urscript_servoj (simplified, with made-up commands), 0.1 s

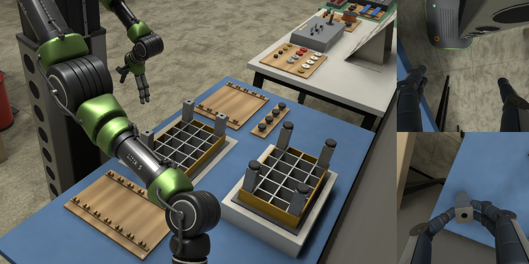R joints 1 39 42 -34 -56 -120, 723 -286 120, -1 0 -100, -67 74 0, 24, tips 0 -19 145, 12 22 147, -12 22 146. L joints 3 -62 122 -4 -106 -5, -47 223 78, -10 0 -99, -99 5 10, 126, tips 0 75 145, 12 -74 147, -12 -74 147. Torso joints 788. Base. Camera 931 -564 822, -50 63 -60, 73 68 9
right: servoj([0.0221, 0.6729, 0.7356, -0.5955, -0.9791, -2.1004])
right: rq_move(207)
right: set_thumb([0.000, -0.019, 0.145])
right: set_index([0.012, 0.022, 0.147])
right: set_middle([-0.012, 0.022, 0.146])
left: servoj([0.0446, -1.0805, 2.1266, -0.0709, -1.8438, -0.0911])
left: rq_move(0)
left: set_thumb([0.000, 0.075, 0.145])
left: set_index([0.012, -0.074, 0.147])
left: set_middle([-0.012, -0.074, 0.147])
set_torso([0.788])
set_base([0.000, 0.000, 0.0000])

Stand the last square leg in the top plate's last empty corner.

right: servoj([0.0001, 0.5672, 1.0624, -0.5303, -1.1507, -2.2483])
right: rq_move(238)
right: set_thumb([0.000, 0.008, 0.131])
right: set_index([0.012, -0.002, 0.138])
right: set_middle([-0.012, -0.001, 0.137])
left: servoj([0.0392, -1.0821, 2.1260, -0.0668, -1.8413, -0.0861])
